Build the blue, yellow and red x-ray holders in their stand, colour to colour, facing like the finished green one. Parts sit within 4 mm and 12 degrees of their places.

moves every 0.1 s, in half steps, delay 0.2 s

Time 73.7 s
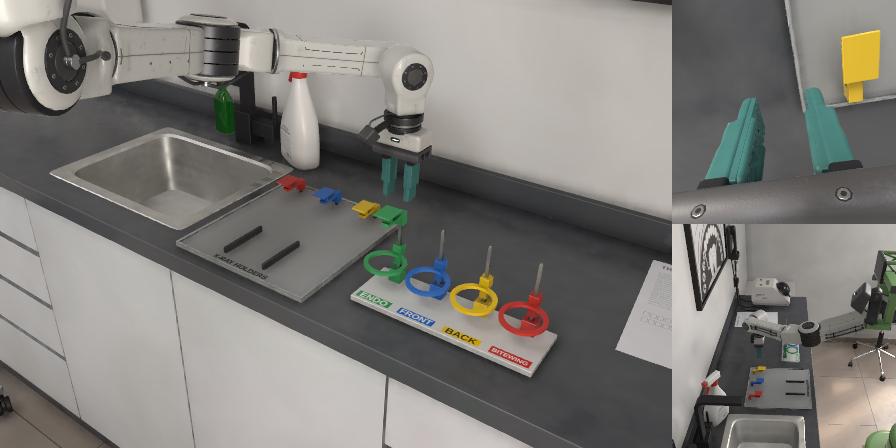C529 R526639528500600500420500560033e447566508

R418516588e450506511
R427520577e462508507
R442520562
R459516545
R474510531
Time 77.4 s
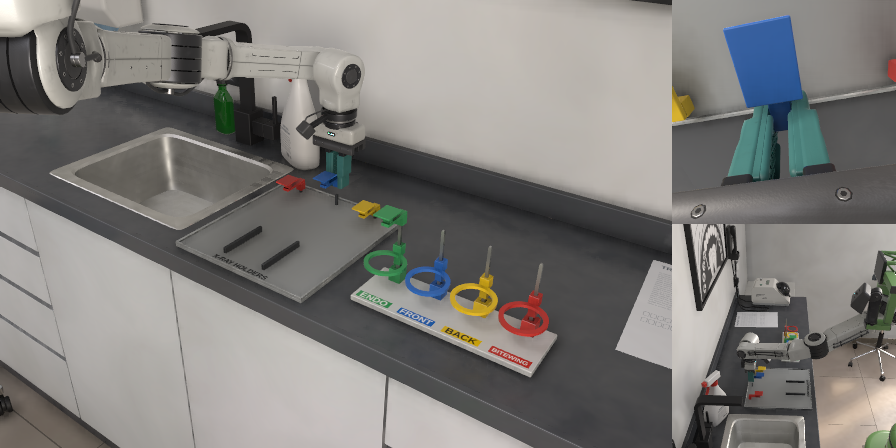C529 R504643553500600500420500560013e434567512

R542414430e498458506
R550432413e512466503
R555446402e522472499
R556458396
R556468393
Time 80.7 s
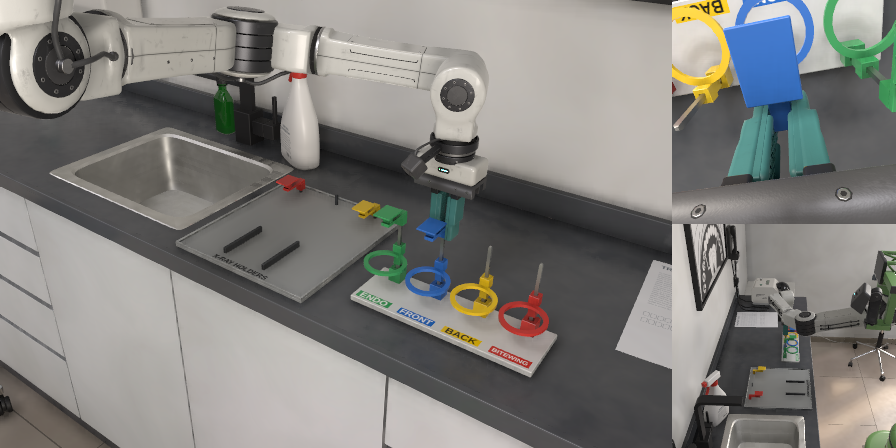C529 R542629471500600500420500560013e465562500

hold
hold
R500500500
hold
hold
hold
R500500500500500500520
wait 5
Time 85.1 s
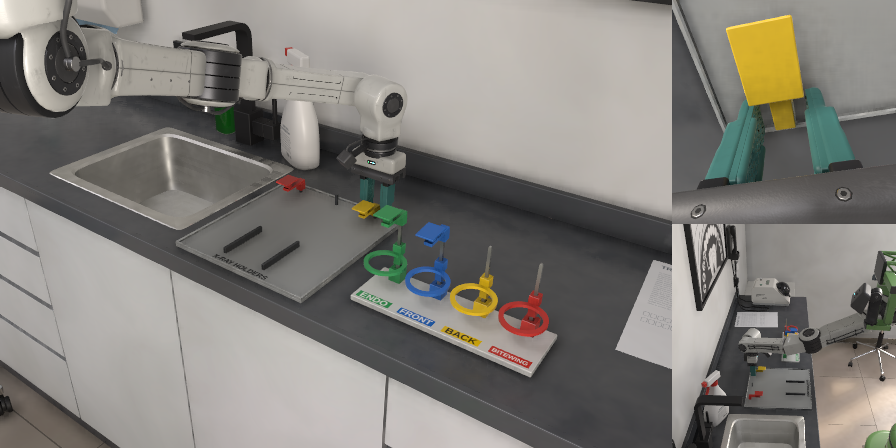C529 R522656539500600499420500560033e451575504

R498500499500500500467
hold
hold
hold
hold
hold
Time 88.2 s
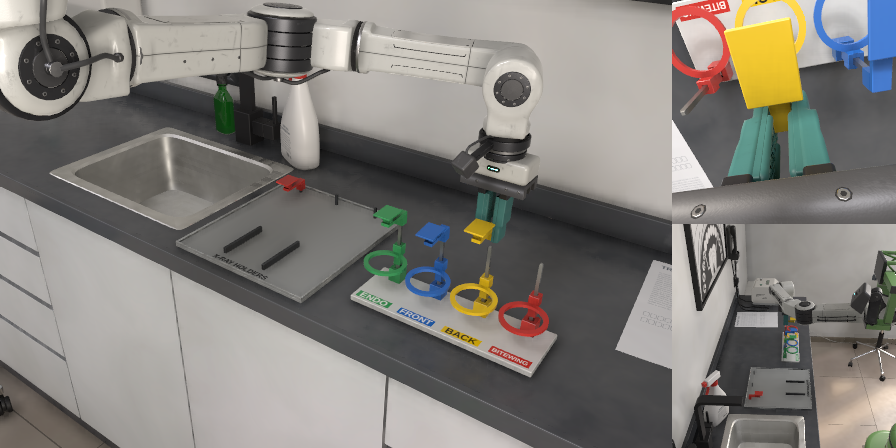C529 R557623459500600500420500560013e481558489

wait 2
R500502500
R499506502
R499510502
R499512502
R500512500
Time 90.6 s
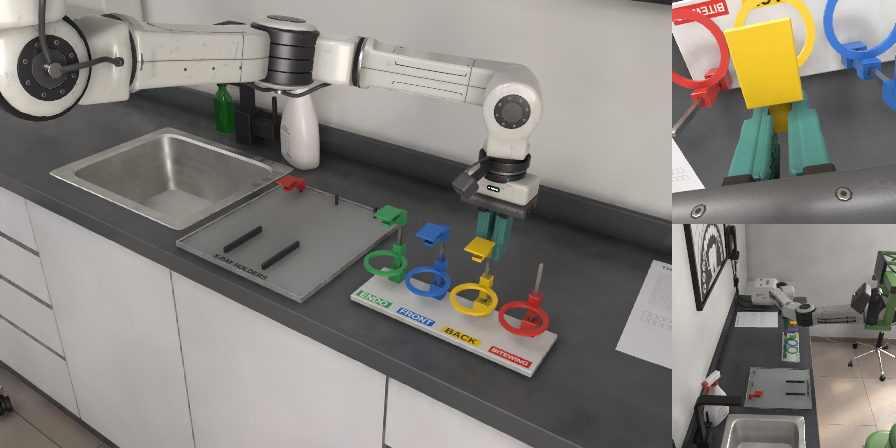C529 R558630459500600499420500560013e481562488

hold
hold
hold
R502494504
R511482516
R518468535
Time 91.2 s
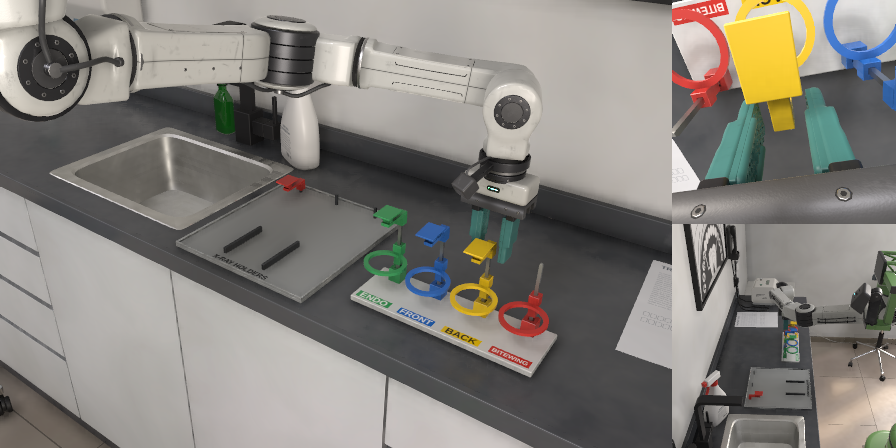C529 R558630459500600499420500560033e481562488

R519458559
R510458585
R491468608
R469486620e458484540
R451502623
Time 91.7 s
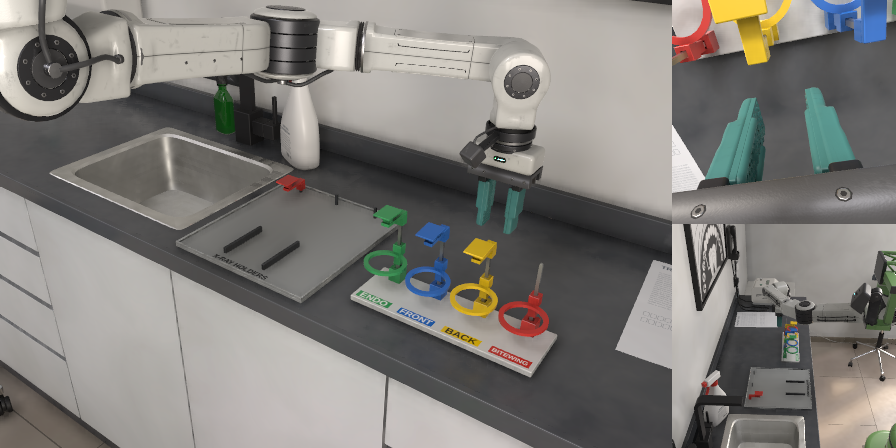C529 R561621474500600499420500560033e479557490

R437512619
R427520612
R422524609e423512543
R418528604e423508539
R414528602e424510535
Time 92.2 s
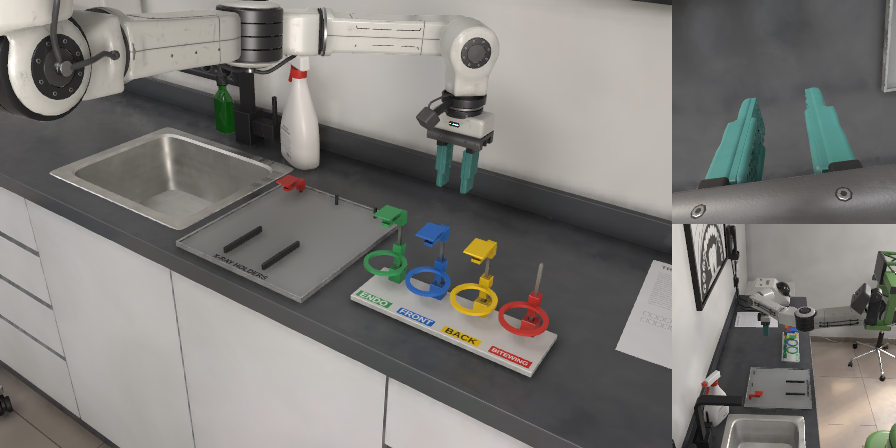C529 R546623505500600499420500560033e462559503

R409530599e424514530
R408530596e423514525
R405530594e428514521
R404532591e431516516
R404532591e434514510
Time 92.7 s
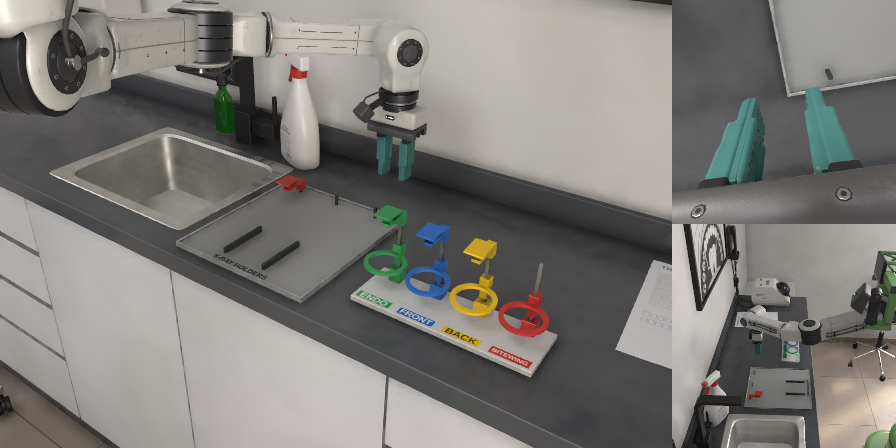C529 R523631532500600499420500560033e443562510

R403532590e441514508
R399532588e449516506
R405532582e457516501
R416530572e469514500
R432526559e481512497
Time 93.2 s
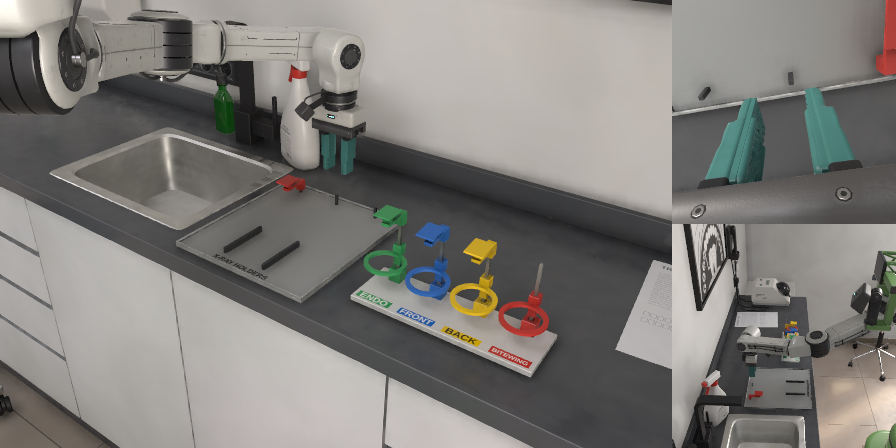C529 R498640556500600499420500560033e428566513

R450518542e489510498
R470510526e494506498
R487504513e498500499
hold
hold
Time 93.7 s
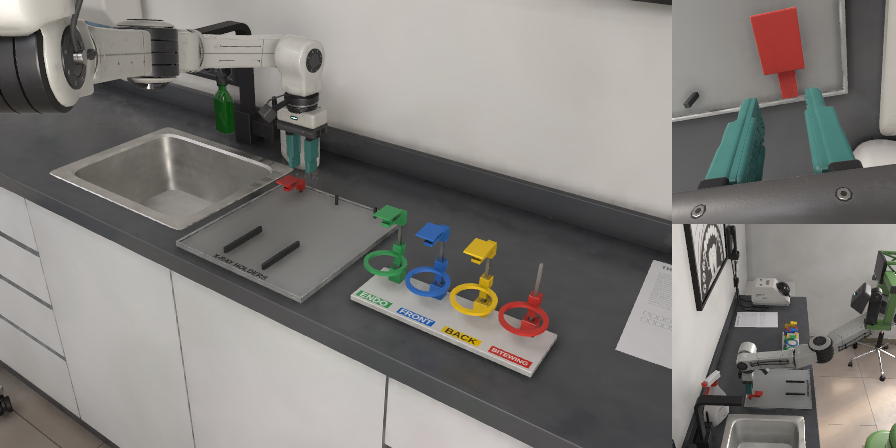C529 R484645568500600499420500560033e426569512

hold
hold
R499512497
R499528497
R501542498
R500544500
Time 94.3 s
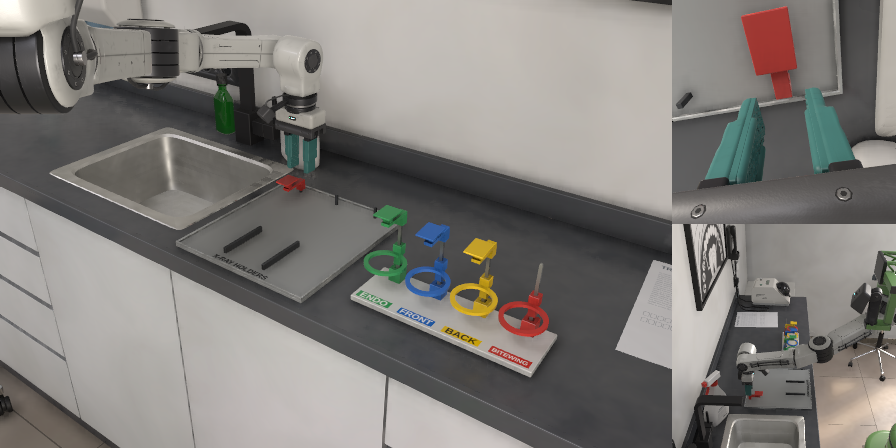C529 R484647568500600499420500560033e426570512

R500538500
R500528500
R500514500
hold
hold
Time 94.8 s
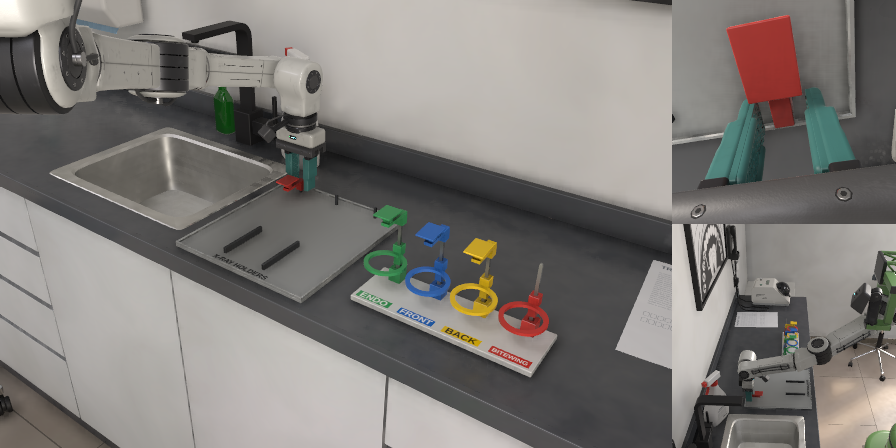C529 R484656568500600499420500560033e430574510

R500500500500500500467
hold
hold
R499498497
hold
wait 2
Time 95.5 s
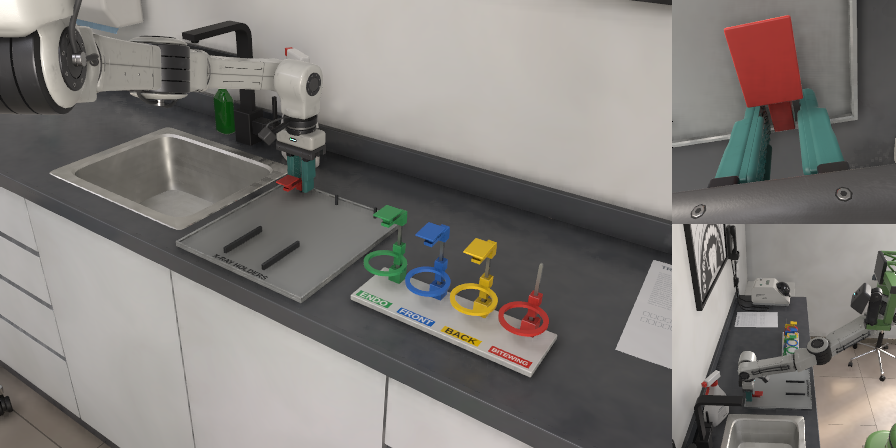C529 R484656568500600499420500560015e430574510

hold
R500496500
R500484500
R500464500
R501438498
R504414493e472454515
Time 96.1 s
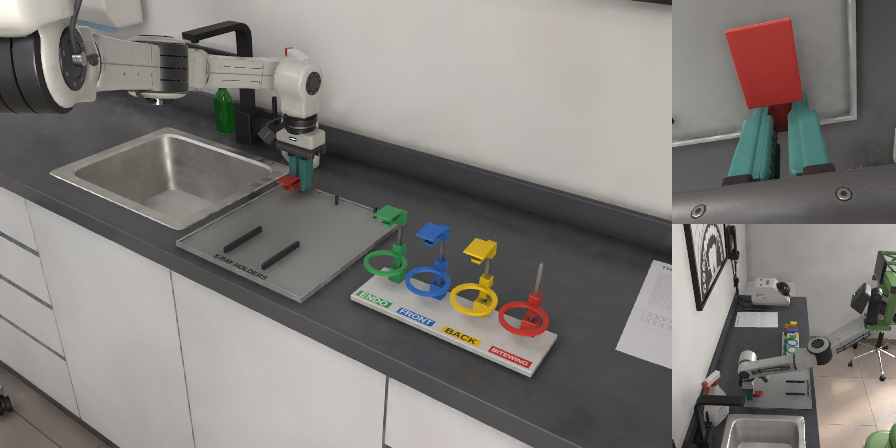C529 R484654568500600499420500560013e428573511

R517400477e470446514
R528396459e471442512
R543408435
R554424418
R566442407
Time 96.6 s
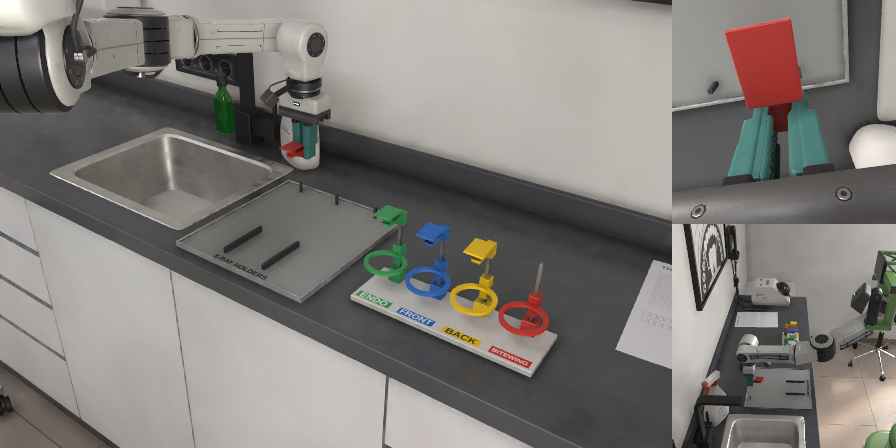C529 R488631562500600500420500560013e421560515

R571456403e523480501
R571470398e532486499
R572476397e540490497
R575482396e551494494
R577486397e558496491
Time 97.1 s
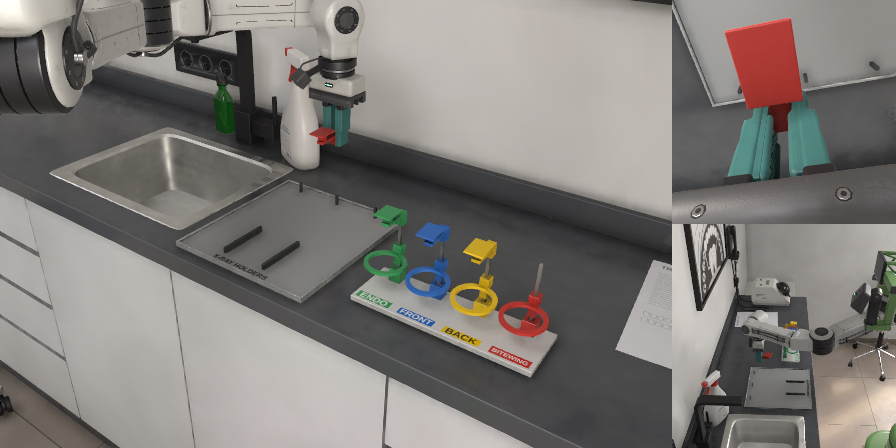C529 R503619539500600500420500560013e425556515

R577490397e564494488
R577494397e572500484
R577496397e572500479
R577496397e578502474
R577498397e581500469
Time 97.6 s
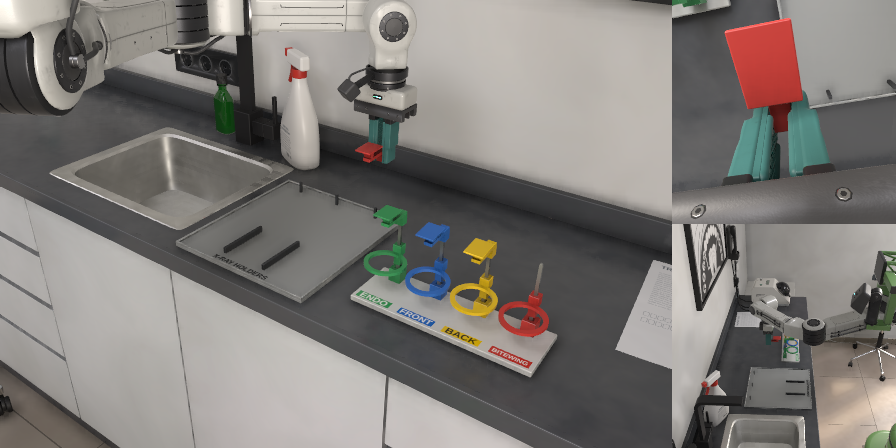C529 R525616509500600500420500560013e445554511

R579500398e586502462
R578502400e587502456
R578502400e590502448
R578506400e590502441
R579506398e587502434
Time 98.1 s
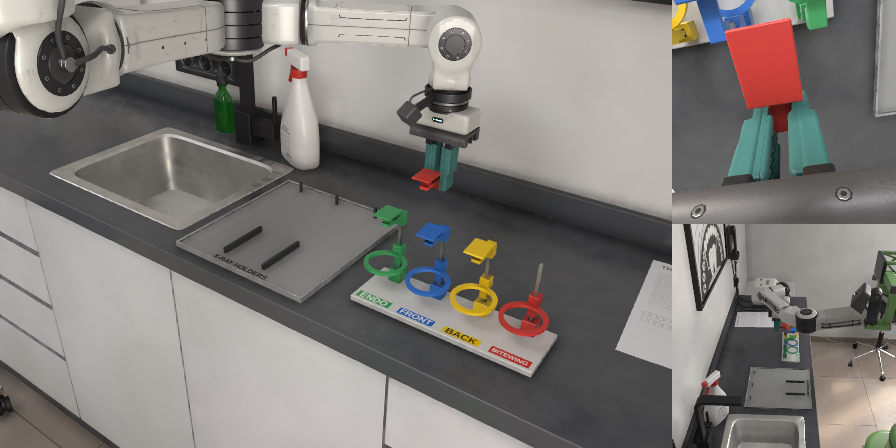C529 R546616482499600499420500560013e468555500

R578512400e581506428
R575514403e578508422
R567520417e567508424
R556524431
R537524453
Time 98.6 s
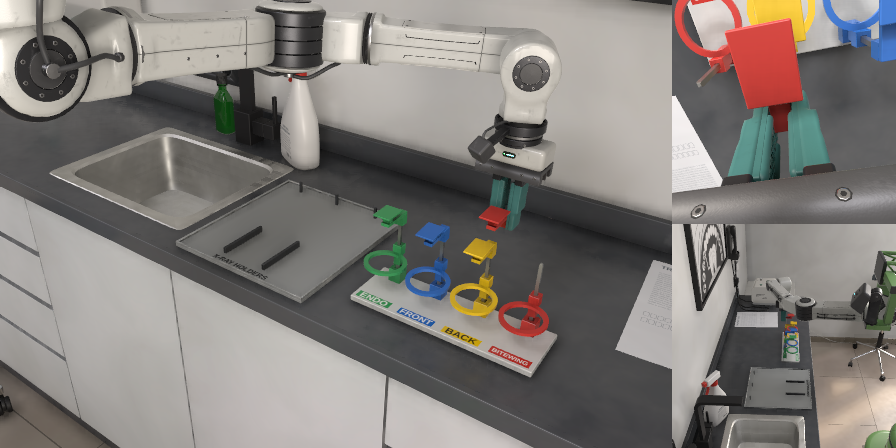C529 R566619456499600499420500560013e489556480

R524520470
R510510488
R503502495
hold
hold
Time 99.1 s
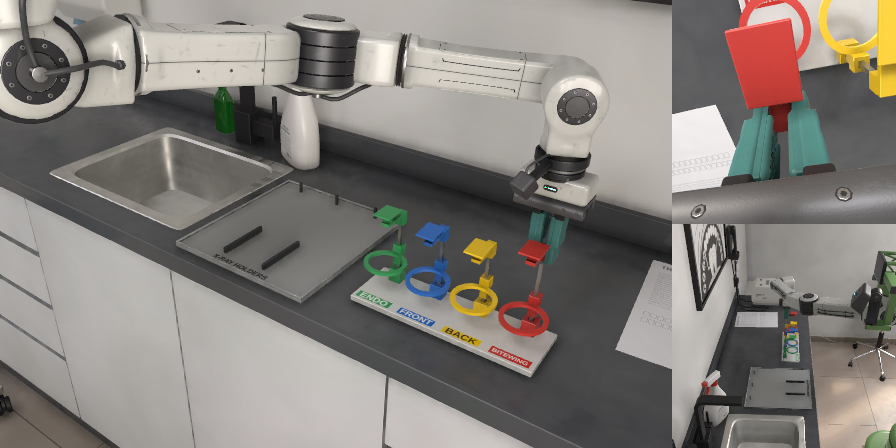C529 R573624447500600499420500560013e495558472

R500500500
R500504500
R500506500
R499508502
R499510502
R500512500
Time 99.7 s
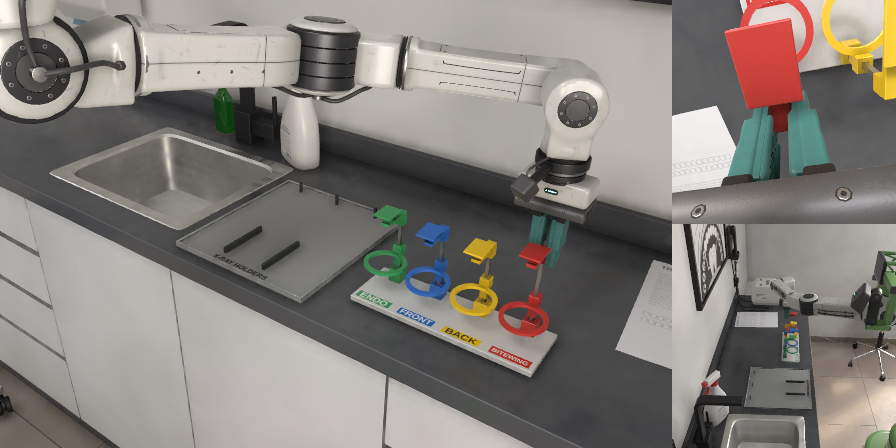C529 R573625447500600499420500560013e495559472

R500510500
R500510500
R499512502
R500512500
R500510500
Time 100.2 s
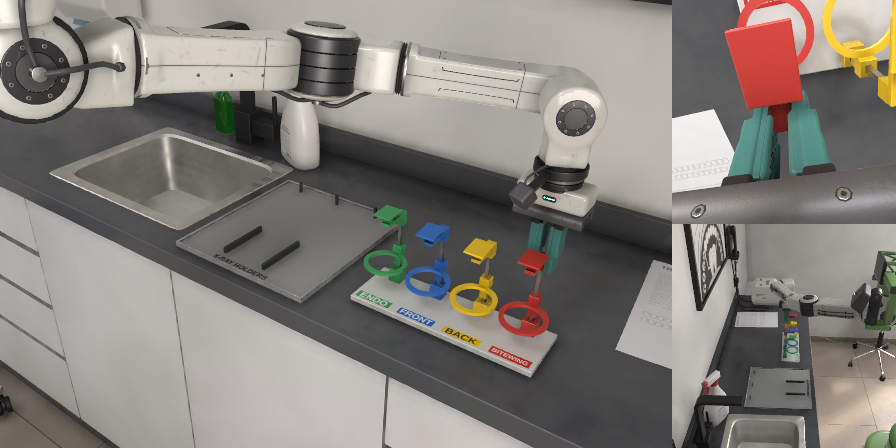C529 R573628447500600499420500560013e495560471

R500510500
hold
hold
R500500500
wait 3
R500500500500500500537
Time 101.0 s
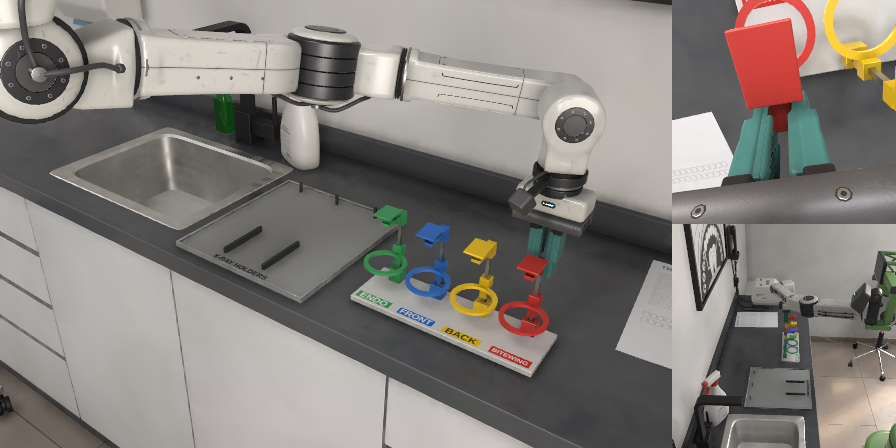C529 R573630447500600499420500560013e495562471

hold
hold
hold
hold
hold
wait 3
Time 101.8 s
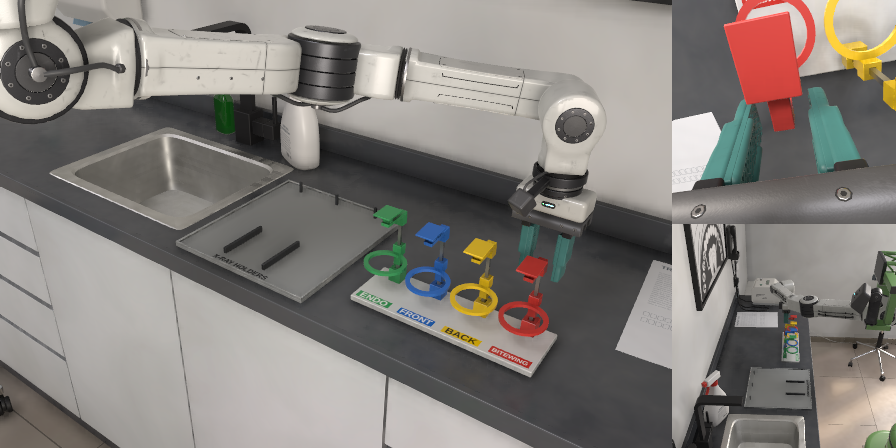C529 R573630447500600499420500560046e495562471

hold
R498496499
R498482499
R498462499
R491434499
R481412497
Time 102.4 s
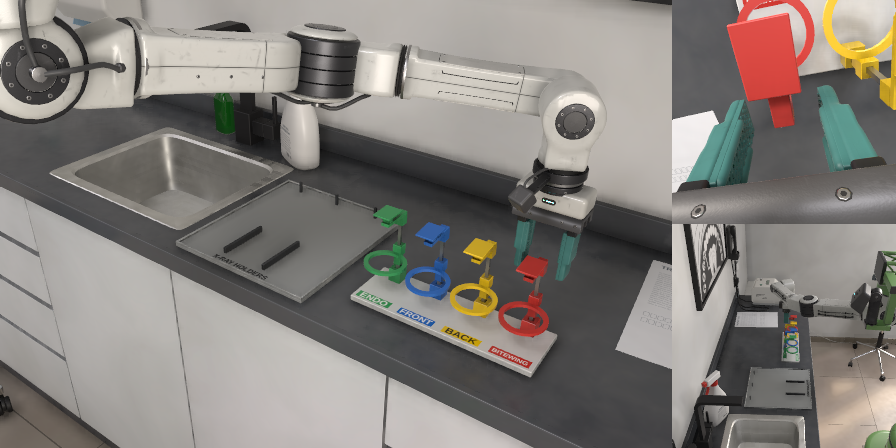C529 R573626447500600499420500560050e495560472

R455402493e474452545
R428408487e461454558
R413430485e452468562
R413454485e455480552
R429476488
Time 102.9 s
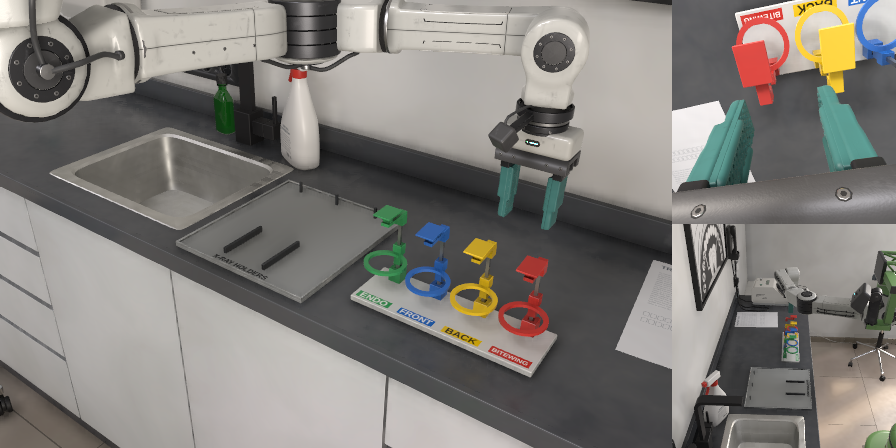C529 R560604445501600500420501560050e487549484

R450486492
R474496496
R490498496
hold
hold
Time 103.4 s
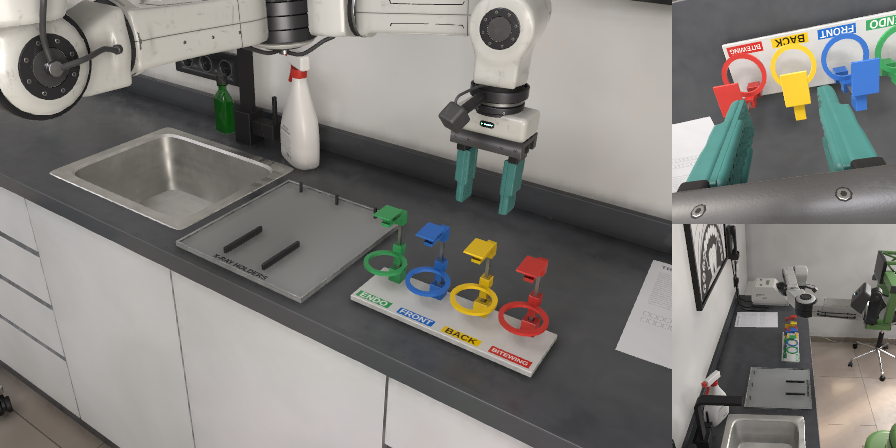C529 R548600443500600500420500560050e481548490

hold
R500500500
hold
hold
hold
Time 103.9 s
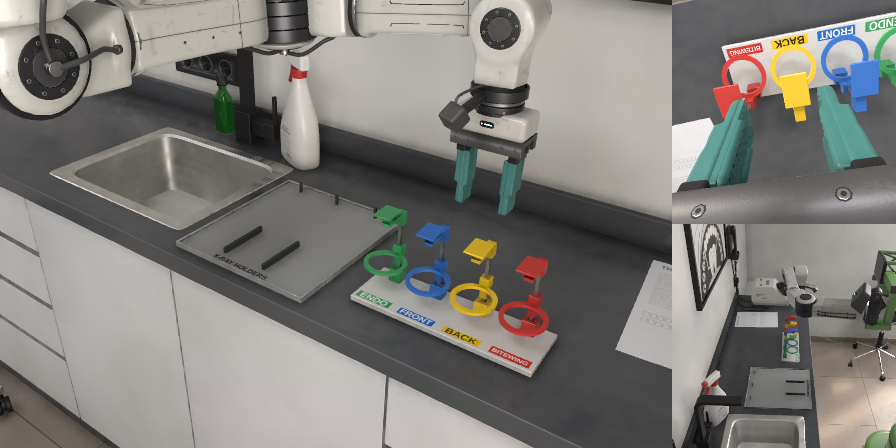C529 R548600443500600499420500560050e481548490

hold
hold
hold
hold
hold
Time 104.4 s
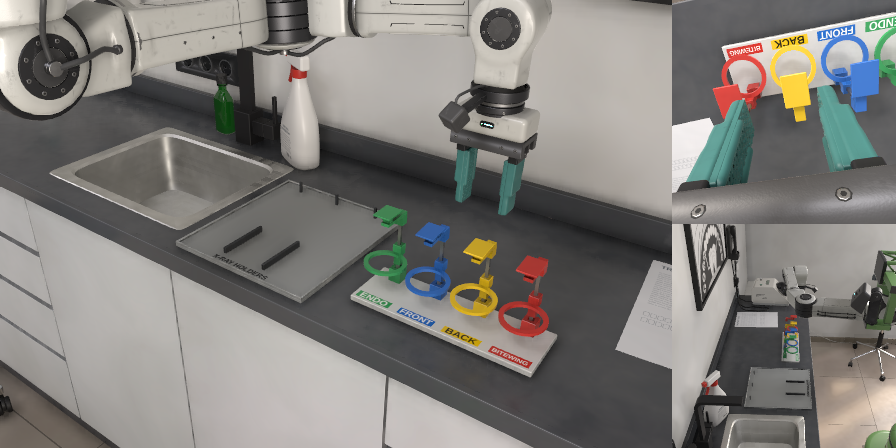C529 R548600443500600499420500560050e481548490

done
